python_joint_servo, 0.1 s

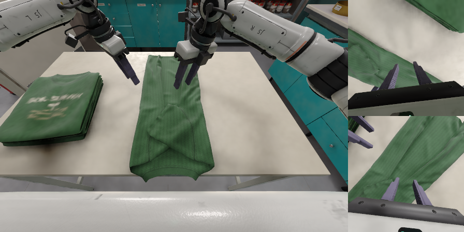R joints 85 21 -74 80 -94 89 24, 542 -35 886, 9 24 -97, 57 -81 -15, 48. L joints 94 36 -87 77 -82 85 -6, 569 172 890, 7 -21 -97, 74 67 -9, 52. Torso joints 266. Base. Head 0 55. Camera 142 0 1224, 57 0 -82, 0 -100 0
right.servo_j([1.484, 0.365, -1.293, 1.397, -1.644, 1.546, 0.417])
right.gripper.move(0.048)
left.servo_j([1.643, 0.629, -1.519, 1.345, -1.426, 1.479, -0.108])
left.gripper.move(0.052)
torso.move(0.266)
base.move(0.000, 0.000, 0.000)
head.move(-0.001, 0.958)

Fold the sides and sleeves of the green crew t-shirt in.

right.servo_j([1.476, 0.363, -1.285, 1.323, -1.630, 1.526, 0.183])
right.gripper.move(0.051)
left.servo_j([1.623, 0.590, -1.505, 1.277, -1.421, 1.465, -0.256])
left.gripper.move(0.055)
